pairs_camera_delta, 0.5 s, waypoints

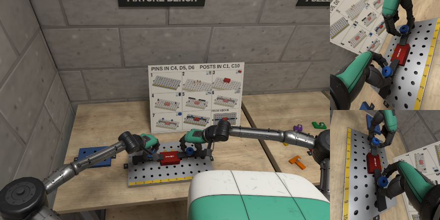R 115 183 939, -2 68 73, -88 -36 31, 39, tips 14 19 125, 24 74 126, 6 74 126, -10 40 66, -21 39 59. L -65 195 919, -4 70 72, -55 58 -60, 39, tips 15 -20 125, 24 -74 125, 7 -73 125, -10 -40 65, -22 -39 59. Base. Camera 888, 4 -70 -71

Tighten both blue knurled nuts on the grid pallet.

R: position x=+0 y=+0 z=+1 rotation rx=+0.9 ry=-33.9 rz=-35.5 grip=+1 thumb thumb_x=+0 thumb_y=+0 thumb_z=+0 index index_x=+0 index_y=+0 index_z=+0 middle middle_x=+0 middle_y=+0 middle_z=+0 ring ring_x=+0 ring_y=+0 ring_z=+0 little little_x=+1 little_y=-1 little_z=+0 | L: position x=+0 y=+0 z=+0 rotation rx=+0.2 ry=-3.5 rz=-3.6 thumb thumb_x=-1 thumb_y=+0 thumb_z=+0 index index_x=+0 index_y=+0 index_z=+0 middle middle_x=+0 middle_y=+0 middle_z=+0 ring ring_x=+0 ring_y=+0 ring_z=+1 little little_x=+0 little_y=+0 little_z=+0 | base forward=+0 left=+0 turn_left=+0.0
